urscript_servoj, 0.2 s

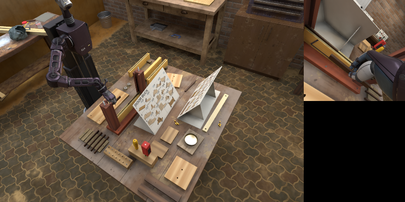R joints 76 55 -99 103 37 -54 72, 544 -218 152, 4 -1 -100, 100 -4 4, 3, tips 12 31 104, 20 46 106, 5 46 105, -8 33 50, -17 31 48. Torso joints 743. Base. Camera 1355 -767 1232, -40 50 -77, 83 55 -8
servoj([1.3185, 0.9589, -1.7271, 1.8063, 0.6403, -0.9339, 1.2650])
rq_move(247)
set_thumb([0.012, 0.031, 0.104])
set_index([0.020, 0.046, 0.106])
set_middle([0.005, 0.046, 0.105])
set_ring([-0.008, 0.033, 0.050])
set_little([-0.017, 0.031, 0.048])
set_torso([0.743])
set_base([0.000, 0.000, 0.0000])

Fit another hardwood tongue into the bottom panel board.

servoj([1.3449, 0.8118, -1.7065, 1.5938, 0.7748, -0.8917, 1.1472])
rq_move(255)
set_thumb([0.014, 0.043, 0.099])
set_index([0.018, 0.040, 0.103])
set_middle([0.005, 0.041, 0.102])
set_ring([-0.008, 0.033, 0.049])
set_little([-0.016, 0.031, 0.048])
